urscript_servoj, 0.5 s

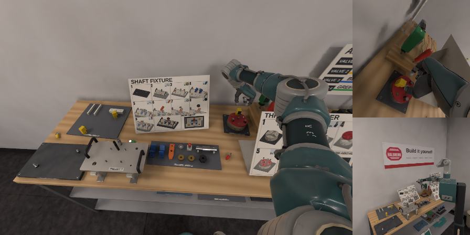R joints 87 52 -107 49 67 -93 117, 554 -566 146, -4 -1 -100, -46 -89 3, 20, tips 15 23 124, 16 71 126, 6 44 74, -10 40 66, -22 39 60. Torso joints 821. Base. Head -20 47. Camera 129 -33 662, 64 -23 -73, -34 -94 0
servoj([1.5173, 0.9002, -1.8629, 0.8577, 1.1654, -1.6213, 2.0453])
rq_move(203)
set_thumb([0.015, 0.023, 0.124])
set_index([0.016, 0.071, 0.126])
set_middle([0.006, 0.044, 0.074])
set_ring([-0.010, 0.040, 0.066])
set_little([-0.022, 0.039, 0.060])
set_torso([0.821])
set_base([0.000, 0.000, 0.0000])
set_head([-0.3485, 0.8203])

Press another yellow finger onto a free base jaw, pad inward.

servoj([1.6214, 1.0005, -1.8566, 1.2093, 1.0412, -1.6568, 2.1546])
rq_move(189)
set_thumb([0.015, 0.020, 0.125])
set_index([0.016, 0.074, 0.126])
set_middle([0.006, 0.044, 0.075])
set_ring([-0.010, 0.041, 0.066])
set_little([-0.021, 0.039, 0.059])
set_base([0.000, 0.000, -0.0003])
